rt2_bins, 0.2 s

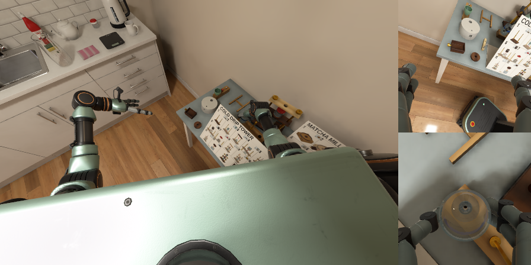R 558 -414 84, 34 -6 -94, -18 -98 0, 53, tips 0 -35 146, 12 34 147, -12 35 147. L 574 217 314, 26 -70 -67, -75 -58 31, 126, tips 0 75 145, 12 -74 147, -12 -74 147. Base. Camera 115 -10 890, 42 -7 -90, -16 -99 0

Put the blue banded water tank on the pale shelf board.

0 128 128 128 128 128 130 178 128 128 128 128 128 128 128 128 128 128 128 128 128 128 128 0 128 128 128 128 128 128 128 128 128 128 128 128
